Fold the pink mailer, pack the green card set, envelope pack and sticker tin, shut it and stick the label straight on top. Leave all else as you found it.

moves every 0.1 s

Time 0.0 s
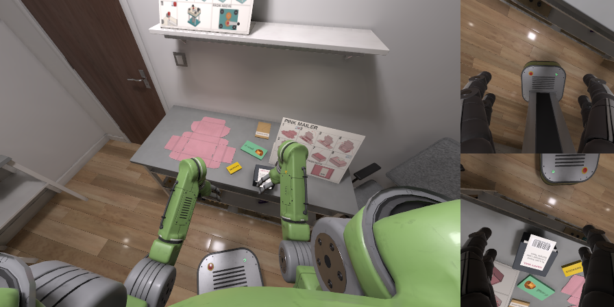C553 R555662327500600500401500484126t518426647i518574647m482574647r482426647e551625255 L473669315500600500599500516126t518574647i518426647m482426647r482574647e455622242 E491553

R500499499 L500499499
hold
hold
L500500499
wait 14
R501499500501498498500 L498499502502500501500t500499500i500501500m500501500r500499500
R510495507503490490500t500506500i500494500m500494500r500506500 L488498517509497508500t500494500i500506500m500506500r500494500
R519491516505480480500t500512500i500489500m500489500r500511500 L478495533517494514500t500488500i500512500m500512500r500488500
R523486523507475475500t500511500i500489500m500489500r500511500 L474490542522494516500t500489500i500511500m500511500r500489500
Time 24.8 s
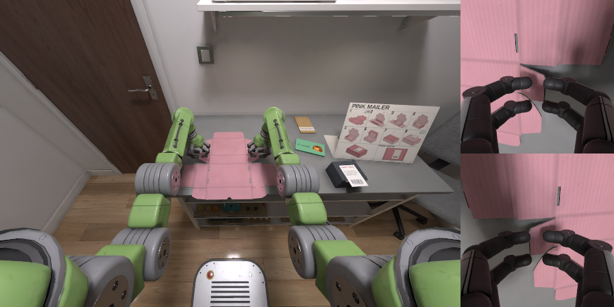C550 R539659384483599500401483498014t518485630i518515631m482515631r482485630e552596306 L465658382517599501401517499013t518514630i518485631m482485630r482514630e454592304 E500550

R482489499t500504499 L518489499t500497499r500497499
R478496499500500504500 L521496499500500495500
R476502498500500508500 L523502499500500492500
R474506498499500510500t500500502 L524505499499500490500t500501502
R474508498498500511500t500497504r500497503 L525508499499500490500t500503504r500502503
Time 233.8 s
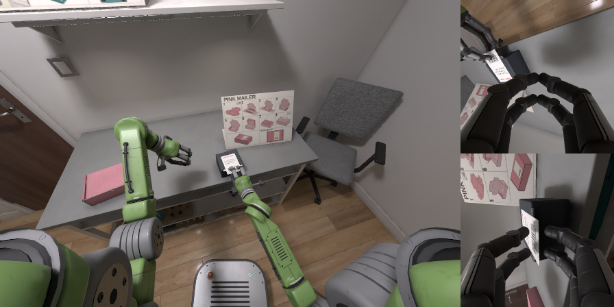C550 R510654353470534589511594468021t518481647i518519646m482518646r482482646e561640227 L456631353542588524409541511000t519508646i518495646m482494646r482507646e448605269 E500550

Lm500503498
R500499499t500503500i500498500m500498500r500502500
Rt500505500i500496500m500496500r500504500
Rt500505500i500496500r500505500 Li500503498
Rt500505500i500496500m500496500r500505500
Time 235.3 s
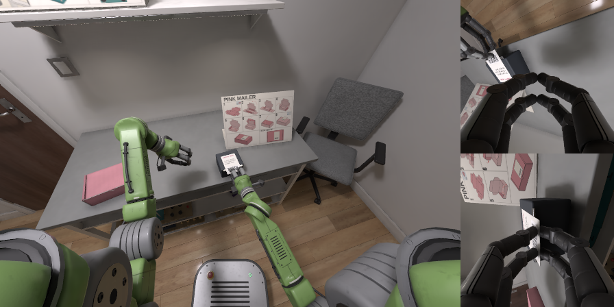C550 R509654353470534589511594468000t518495646i518507646m482507646r482495646e561640228 L456631353542588524409541511000t519506646i518494646m482494646r482506646e448605269 E500550

R502492493 Lt500479487i500532478m500531479r500470479
R504484489r500524486 Lt500487492i500522487m500522487r500479487
R505475485m500477487 Lt500494496i500512494m500512494r500489494
R504468487i500478487 Lt500502500i500501500m500501499r500500499
R503465490 Lr500500499
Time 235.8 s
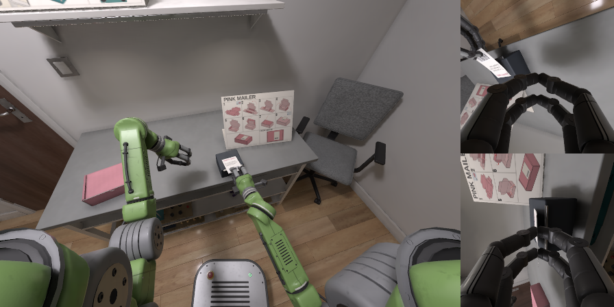C550 R511645349470534589511594468000t518495646i518506645m482506645r482495646e563638225 L456631353542588524409541511000t519508645i518496645m482494645r482506645e448605269 E500550

R502465493 Lm500501499
R498469498497504500500 Li500501499
R494477504494510499500
R489486510491518498500
R487493514489522498500 Lt500489494i500516491m500516491r500484492
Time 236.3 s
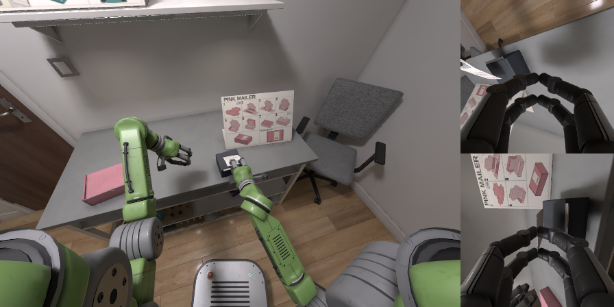C550 R509632349482542589508591459000t518495646i518506645m482506645r482495646e559637235 L456631353542588524409541511000t519509645i518495645m482494645r482507645e448605269 E500550

R489496512491518499500 Lt500479488i500529481m500529481r500471482
R493498507494512499500 Lt500478486i500531477m500531477r500469478
R498499502 Lt500485491i500522486m500522486r500478486
Lt500493496i500512493m500512493r500488493
Lt500500499i500502499m500502499r500498499
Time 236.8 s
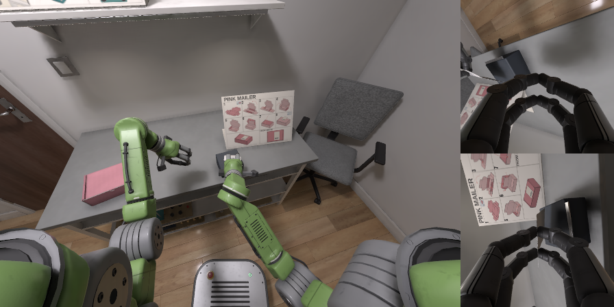C550 R507631353500550587501587450000t518495646i518506645m482506645r482495646e551636246 L456631353542588524409541511000t519507644i518497644m482495644r482505644e448605269 E500550

Lt500503501i500498501m500498501r500502501
Li500498501r500502501
Lt500501500m500499500r500501500
Lt500493497i500510495m500509495r500491495
Lt500482491i500525485m500524485r500476485
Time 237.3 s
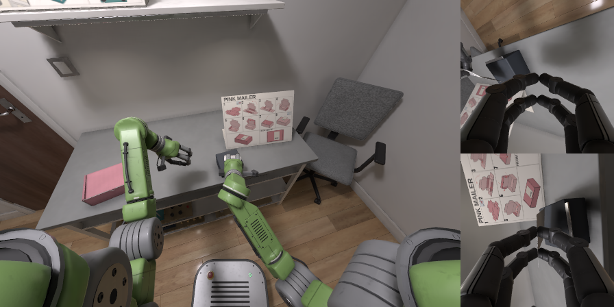C550 R507631353499550587501587450000t518495646i518506645m482506645r482495646e551636246 L456631353542588524409541511000t519509644i518496645m482494644r482507644e448605269 E500550

Lt500475485i500533475m500533476r500467476 B501502502
Lt500481489i500526482m500526483r500475483 B502508507
Lt500489494i500517490m500516491r500484491 B505518515
Lt500496498i500508496m500507497r500493497 B508529524
Lt500503501i500497502m500497502r500503502 B511540533
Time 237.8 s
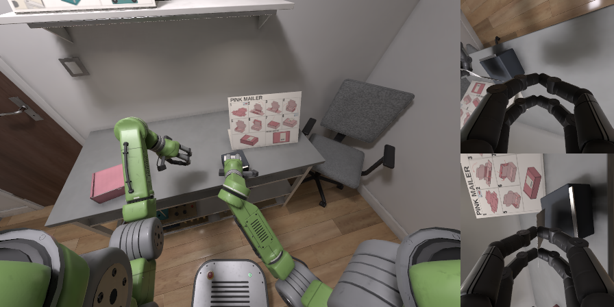C550 R506631353499550587500587450000t518495646i518506645m482506645r482495646e548636247 L455630353541588524409540511000t519507644i518496644m482495643r482506643e446605270 E500550

Lt500503500i500497501m500497501r500504501 B513549541
Lt500502500r500503501 B514556547
Lt500497499i500505498m500505498r500495498 B515560551
R500499498500501500500 Lt500485493i500521488m500521489r500479489 B515564553
Lt500476487i500532477m500533478r500467478 B516566555
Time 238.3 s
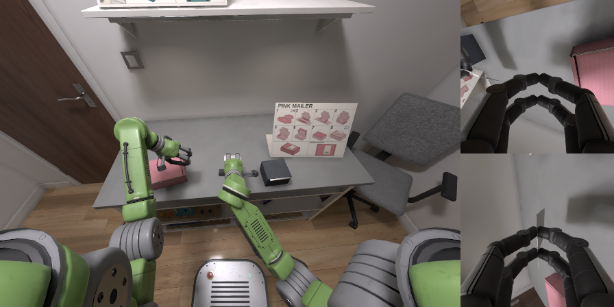C550 R507631353500550587500587450000t518495646i518506645m482506645r482495646e551636246 L456631352542588524409541511000t519508644i518497644m482495643r482506643e448605268 E500550

R500499498 Lt500481490i500526482m500527483r500473483 B516566556
Lt500489494i500517490m500517490r500482490 B516564555
Lt500496497i500508496m500508496r500492496 B515561551
Lt500504500i500497501m500498501r500502501 B514556546
Lt500504501m500497501r500503501 B512548541
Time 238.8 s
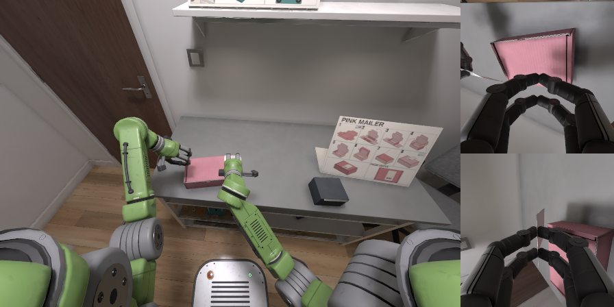C550 R507631353500550586500586450000t518495646i518506645m482506645r482495646e552636246 L457631352542587524409541511000t519509643i518496644m482494644r482507644e449605268 E500550

Lt500502501m500498501 B510540534
Lt500491497i500512494m500511494r500488494 B508531526
Lt500480489i500527483m500526483r500473483 B506520517
Lt500477486i500531477m500531477r500469478 B503509509
Lt500484491i500522486m500522486r500479487
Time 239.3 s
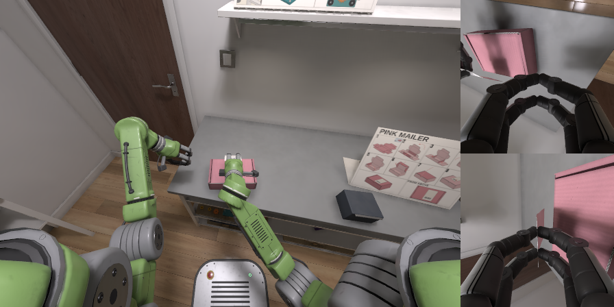C550 R508631353500550587500587450000t518495646i518506645m482506645r482495646e553636246 L457631353542587524409541511000t519507643i518497643m482495642r482505642e450605268 E500550

Lt500492496i500512493m500512494r500488494
Lt500499499i500503499m500503499r500498499
Ri500479488m500478488r500524485 Lt500503501i500496502m500496502r500504502
Lt500503501
hold
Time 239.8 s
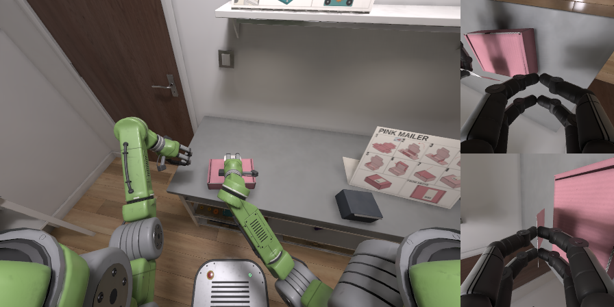C550 R506631353500550587500587450000t518495646i518506645m482506645r482495646e551636247 L456631353542588524409541511000t519510644i518494645m482492644r482508644e448605269 E500550

Lt500492497i500511495m500511495r500489495
Lt500481490i500526483m500526484r500474484
Lt500475485i500533475m500533476r500467476
Lt500482489i500526482m500526483r500474483
Lt500489494i500517490m500517491r500483491
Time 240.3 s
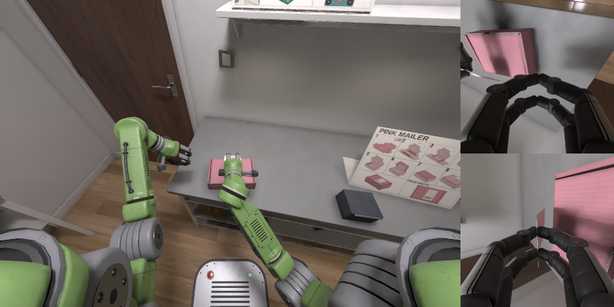C550 R507631353500550587500587450000t518495646i518506645m482506645r482495646e551636247 L456631353542588524409541511000t519507643i518497643m482495642r482505642e448605269 E500550

Lt500496498i500508496m500508497r500493497
Lt500503501i500498502m500498502r500503502
Lt500504501i500496502m500497502r500504502
Lm500497501
Lt500496498i500506497m500506497r500494497
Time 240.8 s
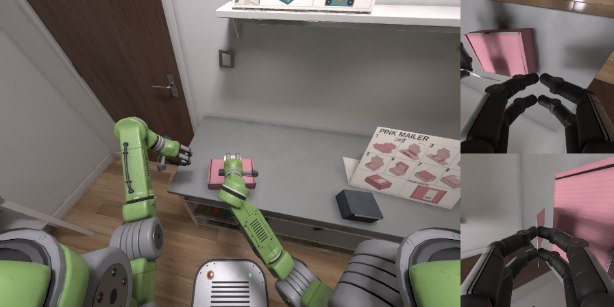C550 R507631353500550587500587450000t518495646i518506645m482506645r482495646e551636247 L456631353542588524409541511001t519511644i518494645m482492645r482509644e448605269 E500550

Lt500484492i500522487m500522487r500477487
Lt500475486i500533475m500533476r500467476
Lt500479488i500529479m500528480r500471480
Lt500486493i500520487m500520488r500480488
Lt500494497i500511494m500510495r500490495
Lt500501500i500501500m500501500r500499500
Lt500504501i500497502m500496502r500504502
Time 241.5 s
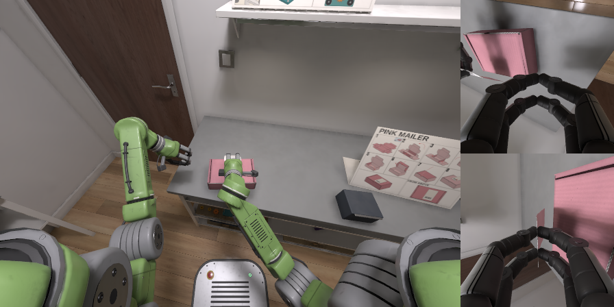C550 R507631353500550587500587450000t518495646i518506645m482506645r482495646e551636247 L456631353542588524409541511000t519509643i518496644m482494643r482507643e448605269 E500550

Lt500503501
hold
Lt500490496i500514492m500514493r500486493
Lt500479489i500528481m500529482r500471482
Lt500476485i500532475m500533476r500468476
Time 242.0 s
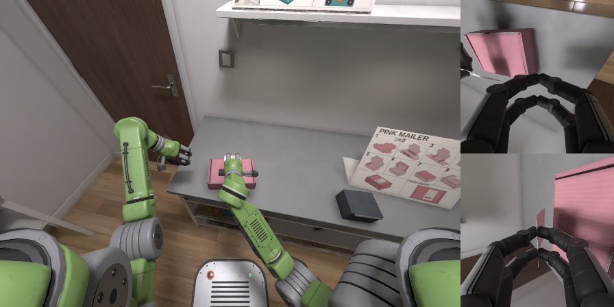C550 R507631353500550587500587450000t518495646i518506645m482506645r482495646e551636247 L456631353542588524409541511000t519507643i518497643m482495643r482505642e448605269 E500550

Lt500483490i500524484m500524484r500476485
Lt500490495i500515491m500515491r500485492
Lt500498499i500506498m500506498r500495498
Lt500504502i500497502m500497502r500504502
Lt500504501i500497502m500497502
hold
Lt500490495i500513492m500514492r500486493
Lt500479489i500528481m500528481r500472482
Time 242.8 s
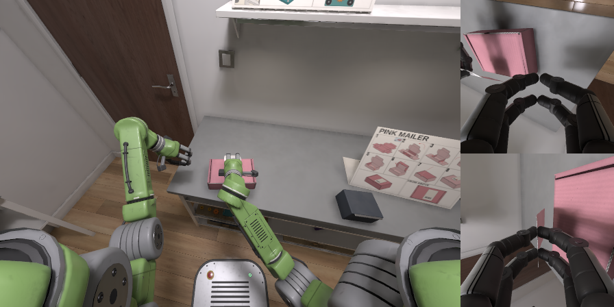C550 R507631353500550587500587450000t518495646i518506645m482506645r482495646e551636247 L456631353542588524409541511000t519509643i518496644m482494644r482507643e448605269 E500550

Lt500476486i500532476m500532476r500468477
Lt500483490i500524484m500524484r500476484
R501501499 L504500500499500500500t500491495i500515491m500515492r500485492
R503508499e500499499 L521505508495500499500t500498499i500506498m500506498r500495498e503502514
R505516499500499500500e507502491 L539510517491500498500t500504501i500496502m500496502r500504502e507498525
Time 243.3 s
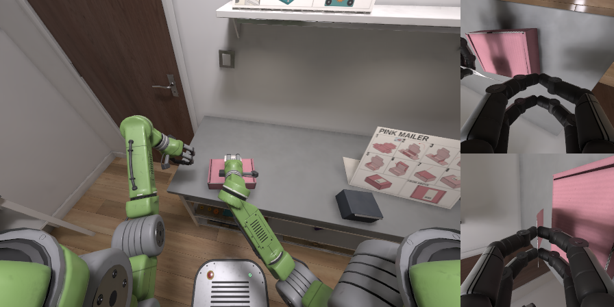C550 R507633353500550586500586450000t518495646i518506645m482506645r482495646e551636247 L462632355543588520410542509000t519508643i518496644m482494643r482506643e449605271 E500550

R505520497499499500500e508503490 L550514522489500498500t500504501
R504519495497499501500e507503492 L552514522488500498500
R503517490495499501500 L552514521488499497500t500490496i500514493m500514493r500486493
R501515488493500500500 L548512520489499497500t500479489i500528481m500528482r500472482
R500515488492500500500 L532507513t500476486i500532476m500532476r500468477
